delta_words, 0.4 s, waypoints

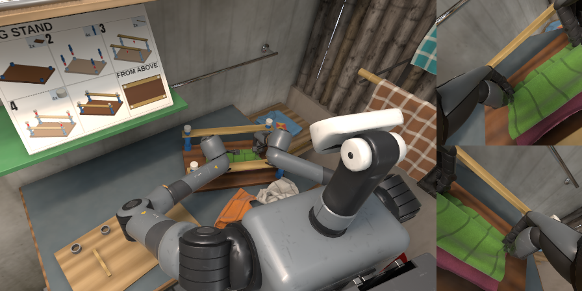R 222 879 848, -3 99 10, -22 -11 97, 0, tips 15 39 123, 24 49 125, 6 49 124, -13 48 121. L 31 880 808, -1 99 11, 10 11 -99, 0, tips 17 -47 122, 25 -59 124, 6 -55 125, -13 -51 121. Base. Camera 1730, 5 71 70, 100 -7 0

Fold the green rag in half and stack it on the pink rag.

R away 5 tipaway 1t506526488i499482492m500493496r500500500 L left 1 down 1 away 4 tipaway 1 open 1t504475487i498513495m500511495r500500500 B500500500
